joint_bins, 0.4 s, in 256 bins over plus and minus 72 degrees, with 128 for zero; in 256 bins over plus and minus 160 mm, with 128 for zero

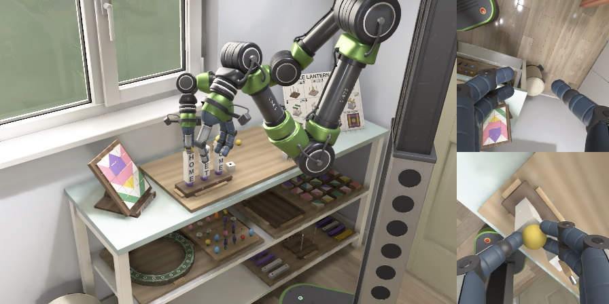R joints -14 33 51 32 -88 83, 625 -45 209, 3 -13 -99, 32 -94 14, 18, tips 0 -18 144, 12 16 146, -12 18 146. L joints 30 9 140 -24 -110 -159, 386 450 498, 6 4 -100, 39 92 6, 43, tips 0 30 146, 12 -30 146, -12 -29 146. Torso joints 824. Base. Camera 104 1421 1075, 21 -84 -49, -96 -26 3

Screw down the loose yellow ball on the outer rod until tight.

124 118 144 101 165 219 6 128 128 128 128 128 128 128 128 128 128 128 128 128 128 128 87 128 128 128 128 128 128 128 128 128 128 128 128 128
